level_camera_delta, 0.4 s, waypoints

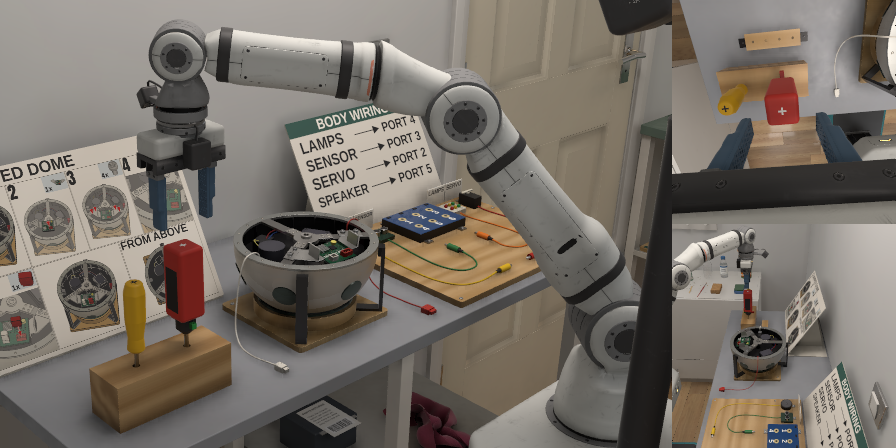R -192 524 1286, -1 100 0, 73 0 69, 64. Base. Camera 795, 1 38 92, 100 -3 0

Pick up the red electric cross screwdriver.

R499607497499499499500 B500500500
